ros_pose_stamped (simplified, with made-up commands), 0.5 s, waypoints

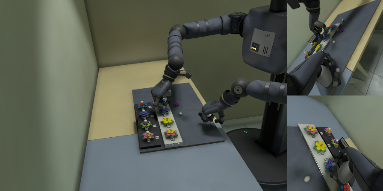R 641 -53 53, 0 0 -100, 98 20 0, 2, tips 18 33 106, 19 58 108, 7 44 67, -10 41 59, -22 40 54. L 497 127 23, 0 0 -100, -67 74 0, 13, tips 18 -28 106, 17 -68 108, 7 -43 74, -10 -40 66, -22 -39 60. Camera 1059 810 667, -31 -82 -49, -91 40 -9
right_pose: {position: {x: 0.6413, y: -0.0530, z: 0.0532}, orientation: {x: -0.631, y: -0.776, z: -0.001, w: 0.001}}
right_gripper: {position: 0.0022}
right_thumb: {thumb_x: 0.0178, thumb_y: 0.0334, thumb_z: 0.1063}
right_index: {index_x: 0.0186, index_y: 0.0579, index_z: 0.1079}
right_middle: {middle_x: 0.0066, middle_y: 0.0435, middle_z: 0.0672}
right_ring: {ring_x: -0.0098, ring_y: 0.0410, ring_z: 0.0593}
right_little: {little_x: -0.0216, little_y: 0.0402, little_z: 0.0538}
left_pose: {position: {x: 0.4972, y: 0.1269, z: 0.0233}, orientation: {x: 0.359, y: -0.933, z: -0.002, w: 0.001}}
left_gripper: {position: 0.0132}
left_thumb: {thumb_x: 0.0176, thumb_y: -0.0276, thumb_z: 0.1062}
left_index: {index_x: 0.0175, index_y: -0.0682, index_z: 0.1079}
left_middle: {middle_x: 0.0065, middle_y: -0.0433, middle_z: 0.0740}
left_ring: {ring_x: -0.0097, ring_y: -0.0399, ring_z: 0.0658}
left_little: {little_x: -0.0217, little_y: -0.0388, little_z: 0.0597}

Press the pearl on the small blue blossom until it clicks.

right_pose: {position: {x: 0.6415, y: -0.0530, z: 0.0521}, orientation: {x: -0.631, y: -0.776, z: -0.001, w: 0.001}}
right_gripper: {position: 0.0006}
right_thumb: {thumb_x: 0.0181, thumb_y: 0.0358, thumb_z: 0.1047}
right_index: {index_x: 0.0193, index_y: 0.0539, index_z: 0.1061}
right_middle: {middle_x: 0.0066, middle_y: 0.0435, middle_z: 0.0676}
right_ring: {ring_x: -0.0099, ring_y: 0.0411, ring_z: 0.0591}
right_little: {little_x: -0.0212, little_y: 0.0396, little_z: 0.0541}
left_pose: {position: {x: 0.4974, y: 0.1271, z: 0.0102}, orientation: {x: 0.359, y: -0.933, z: -0.002, w: 0.000}}
left_gripper: {position: 0.0091}
left_thumb: {thumb_x: 0.0175, thumb_y: -0.0299, thumb_z: 0.1053}
left_index: {index_x: 0.0184, index_y: -0.0606, index_z: 0.1059}
left_middle: {middle_x: 0.0066, middle_y: -0.0433, middle_z: 0.0720}
left_ring: {ring_x: -0.0097, ring_y: -0.0409, ring_z: 0.0638}
left_little: {little_x: -0.0207, little_y: -0.0398, little_z: 0.0577}
